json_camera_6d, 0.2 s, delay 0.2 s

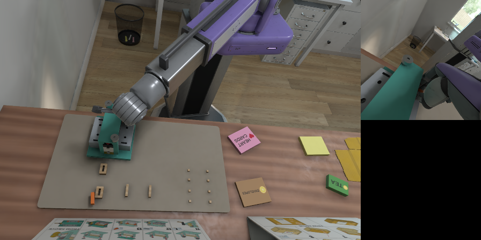R -173 -1 821, -23 58 78, 11 -78 61, 4, tips 15 38 122, 23 56 121, 8 57 123, -8 28 64, -17 31 57. Base. Camera 766, 18 -57 -81
{"arm": {"position": [-0.173, -0.001, 0.821], "rotation": [-0.968, -0.223, -0.117, 0.107, -0.783, 0.613], "gripper": 0.004, "thumb": [0.015, 0.038, 0.122], "index": [0.023, 0.056, 0.121], "middle": [0.008, 0.057, 0.123], "ring": [-0.008, 0.028, 0.064], "little": [-0.017, 0.031, 0.057]}, "base": [0.000, 0.000, 0.000]}

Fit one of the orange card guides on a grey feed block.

{"arm": {"position": [-0.173, 0.001, 0.823], "rotation": [-0.968, -0.223, -0.118, 0.106, -0.784, 0.612], "gripper": 0.000, "thumb": [0.019, 0.061, 0.111], "index": [0.022, 0.049, 0.119], "middle": [0.005, 0.043, 0.116], "ring": [-0.009, 0.028, 0.062], "little": [-0.016, 0.031, 0.058]}, "base": [0.000, 0.000, 0.000]}
